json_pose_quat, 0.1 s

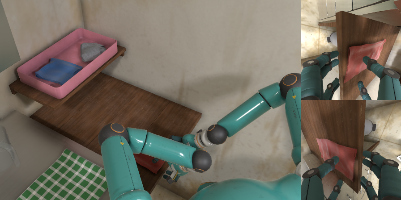R 476 -17 847, 41 50 -76, -57 -51 -64, 58, tips 0 -38 145, 12 37 147, -12 37 147. L 415 56 846, 53 37 -76, 56 51 65, 58, tips 0 38 145, 12 -37 146, -12 -37 146. Base. Camera -220 314 1848, 69 -23 -68, -29 -96 2
{"right": {"position": [0.476, -0.017, 0.847], "rotation": [0.331, -0.864, 0.367, -0.099], "gripper": 0.058, "thumb": [0.000, -0.038, 0.145], "index": [0.012, 0.037, 0.147], "middle": [-0.012, 0.037, 0.147]}, "left": {"position": [0.415, 0.056, 0.846], "rotation": [0.175, 0.393, 0.852, 0.299], "gripper": 0.058, "thumb": [0.000, 0.038, 0.145], "index": [0.012, -0.037, 0.146], "middle": [-0.012, -0.037, 0.146]}, "base": [0.000, 0.000, 0.000]}

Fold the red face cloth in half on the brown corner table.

{"right": {"position": [0.476, -0.017, 0.826], "rotation": [0.332, -0.863, 0.367, -0.098]}, "left": {"position": [0.415, 0.056, 0.825], "rotation": [0.175, 0.393, 0.852, 0.298], "index": [0.012, -0.036, 0.146]}}
